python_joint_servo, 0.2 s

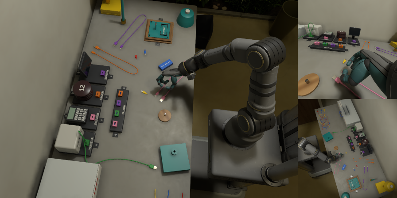R joints 63 21 12 128 78 43 -86, 396 -168 66, 20 56 -81, 94 -34 0, 6, tips 15 26 90, 15 53 92, 6 36 63. Torso joints 542. Base. Camera 438 381 1047, 2 -44 -90, -99 -12 4
arm.servo_j([1.099, 0.360, 0.210, 2.237, 1.361, 0.754, -1.499])
arm.gripper.move(0.006)
arm.move_thumb(0.015, 0.026, 0.090)
arm.move_index(0.015, 0.053, 0.092)
arm.move_middle(0.006, 0.036, 0.063)
torso.move(0.542)
base.move(0.000, 0.000, 0.000)

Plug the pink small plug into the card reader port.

arm.servo_j([1.159, 0.508, 0.209, 2.215, 1.572, 0.778, -1.600])
arm.move_index(0.015, 0.053, 0.091)
